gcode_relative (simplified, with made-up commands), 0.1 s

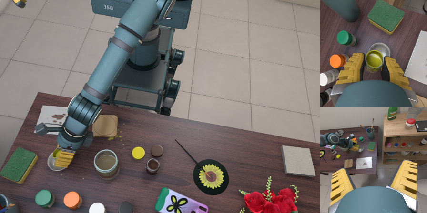R 475 -334 1099, 77 13 -62, 16 -99 0, 87. L 751 -116 828, 38 -36 -86, -91 -30 -28, 37. Camera 998 143 1596, -52 0 -85, -15 98 9

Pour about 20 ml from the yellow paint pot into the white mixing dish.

T2 G91 G1 X1.0 Y1.0 Z-0.1 A0.0 B0.0 C0.0 S27.5
